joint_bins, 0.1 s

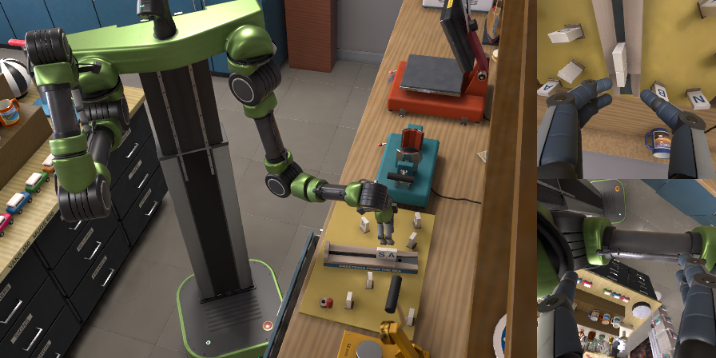R joints 8 91 122 5 107 -5, 231 -250 1617, 0 0 -100, 100 0 0, 126, tips 0 -75 146, 12 74 147, -12 74 147. L joints 38 6 107 -39 -109 -81, 390 547 998, 20 15 -97, -83 55 -9, 36, tips 0 27 145, 12 -26 147, -12 -26 146. Torso joints 749. Base. Camera 1437 -14 2437, -70 12 -70, 26 96 -8

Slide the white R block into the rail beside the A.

128 128 128 128 128 128 255 128 128 128 128 128 128 128 128 128 142 115 143 142 146 92 87 128 128 128 128 128 128 128 128 128 128 128 128 128
